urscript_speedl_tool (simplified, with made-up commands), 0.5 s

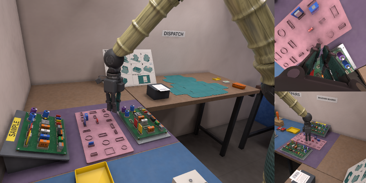R -90 371 719, 0 100 0, 45 0 89, 10. Base. Camera 448, 2 37 93, 100 -6 0

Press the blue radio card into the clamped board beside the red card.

speedl(in_tool([0.088, -0.102, 0.005, -0.01, 0.01, 0.71]), a=5)
rq_move(232)
set_base([0.000, 0.000, 0.000])
